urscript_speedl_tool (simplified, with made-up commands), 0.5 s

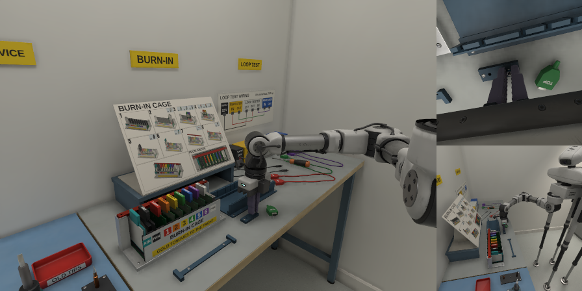R 117 424 679, 0 100 0, 71 0 70, 9. Base. Camera 1311, 0 29 96, 100 -1 0

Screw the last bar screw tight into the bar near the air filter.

speedl(in_tool([0.000, 0.000, -0.050, 0.00, 0.00, 0.00]), a=5)
rq_move(254)
set_base([0.000, 0.000, 0.000])
